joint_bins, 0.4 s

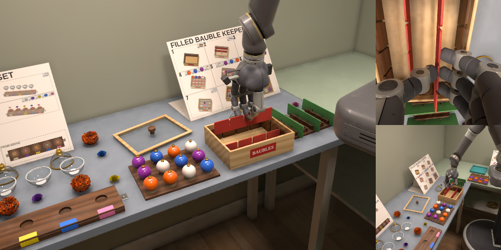R joints -36 31 -29 128 30 25 -15, 496 59 911, 11 -2 -99, 96 -25 11, 0, tips 0 -12 175, 30 10 178, 0 9 178, -30 9 177. Torso joints 822. Base. Camera -213 811 1455, 70 -51 -49, -62 -78 -7

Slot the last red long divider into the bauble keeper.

143 139 145 127 143 113 121 0 128 128 128 128 128 128 128 128 128 128 128 128 128 128 128 128
